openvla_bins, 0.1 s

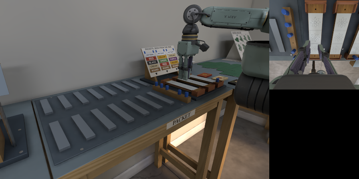R 232 -67 687, 2 93 36, 80 -23 56, 24. Base. Camera 260, -1 -93 -36

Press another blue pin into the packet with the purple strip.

111 132 124 128 128 128 50 128 128 128
